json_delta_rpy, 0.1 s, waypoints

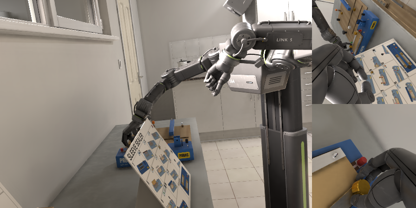R 570 -323 84, -1 0 -100, 99 -15 -1, 22, tips 12 22 105, 20 55 106, 5 56 105, -8 33 51, -18 33 47. L 470 269 368, 57 -2 -82, 34 92 21, 0, tips 15 -31 91, 16 -48 92, 6 -37 62, -8 -34 56, -18 -33 50. Base. Camera 1009 1032 535, -40 -90 -18, -90 42 -13

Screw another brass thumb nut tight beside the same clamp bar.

{"right": {"position": {"x": 1.1, "y": -1.1, "z": 0.3}, "rotation": {"roll": 0.0, "pitch": -0.4, "yaw": 53.4}, "grip": 0.32, "thumb": {"thumb_x": 0.4, "thumb_y": 0.2, "thumb_z": 0.0}, "index": {"index_x": 0.0, "index_y": 1.8, "index_z": -0.1}, "middle": {"middle_x": -0.3, "middle_y": 3.2, "middle_z": -0.3}, "ring": {"ring_x": 0.0, "ring_y": 0.0, "ring_z": 2.1}, "little": {"little_x": 0.1, "little_y": 0.0, "little_z": 1.6}}, "left": {"position": {"x": 0.8, "y": -0.2, "z": -0.2}, "rotation": {"roll": 0.1, "pitch": 0.0, "yaw": 0.5}, "thumb": {"thumb_x": 0.0, "thumb_y": 0.0, "thumb_z": 0.1}, "index": {"index_x": 0.0, "index_y": -0.1, "index_z": 0.1}, "middle": {"middle_x": 0.0, "middle_y": 0.0, "middle_z": 0.1}, "ring": {"ring_x": 0.0, "ring_y": 0.0, "ring_z": 0.1}, "little": {"little_x": 0.2, "little_y": 0.0, "little_z": 0.1}}, "base": {"forward": -0.1, "left": 0.0, "turn_left": 0.0}}
